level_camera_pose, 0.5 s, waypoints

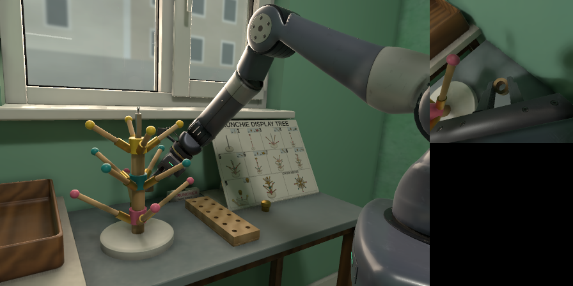R -183 274 810, -68 73 -1, -2 -1 100, 27. Camera 357, 1 17 99, 100 -5 0
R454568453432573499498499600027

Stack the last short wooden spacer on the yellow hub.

R465538449432572483475499597000
